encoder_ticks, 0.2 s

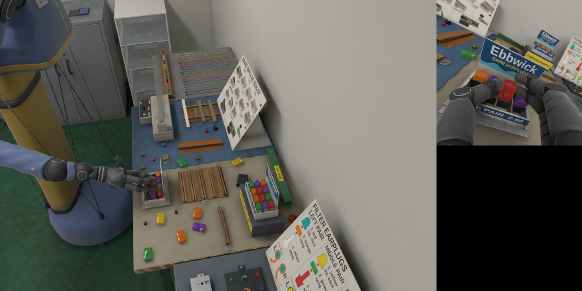R joints -31 22 23 108 -25 -4 93, 574 -535 77, 93 11 -34, 25 -89 37, 22, tips 0 -23 176, 15 20 177, -15 24 179. Torso joints 920. Base. Camera 889 -1562 1188, -2 74 -67, 100 0 -3
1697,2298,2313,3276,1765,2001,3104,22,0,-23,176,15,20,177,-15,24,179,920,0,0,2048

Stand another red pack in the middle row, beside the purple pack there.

1700,2297,2327,3250,1741,2056,3151,7,0,-19,175,15,19,177,-15,17,177,920,0,0,2048
